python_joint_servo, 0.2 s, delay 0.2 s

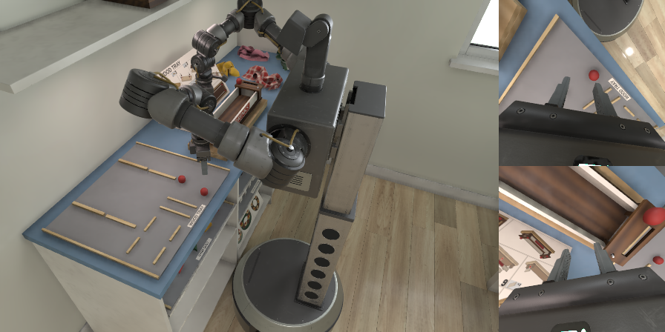R joints 115 30 -119 109 -69 15 126, 510 -239 166, 1 -1 -100, -64 77 -2, 44. L joints 112 6 -116 126 -58 5 -125, 382 70 117, 0 -1 -100, -47 88 -1, 44. Torso joints 723. Base. Camera -42 891 948, 22 -71 -67, -95 -32 3
right.servo_j([2.016, 0.529, -2.069, 1.904, -1.210, 0.262, 2.207])
right.gripper.move(0.044)
left.servo_j([1.957, 0.102, -2.017, 2.198, -1.021, 0.086, -2.187])
left.gripper.move(0.044)
torso.move(0.723)
base.move(0.000, 0.000, 0.000)

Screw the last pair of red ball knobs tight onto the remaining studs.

right.servo_j([1.997, 0.368, -2.036, 1.909, -1.166, 0.269, 2.068])
left.servo_j([1.883, 0.164, -2.099, 2.253, -1.008, -0.039, -2.016])
torso.move(0.725)
